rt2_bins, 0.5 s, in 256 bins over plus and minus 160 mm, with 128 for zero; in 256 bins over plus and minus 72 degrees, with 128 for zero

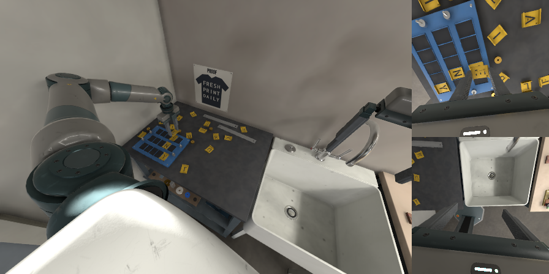R 504 -138 416, 0 0 -100, 0 -100 0, 128. L 463 602 71, 0 -1 -100, 100 6 0, 48. Base. Head 39 48. Camera 116 52 708, 52 42 -75, 63 -78 0

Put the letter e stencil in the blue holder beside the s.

0 128 128 128 128 128 128 0 119 150 108 128 129 137 167 128 128 128 128 128
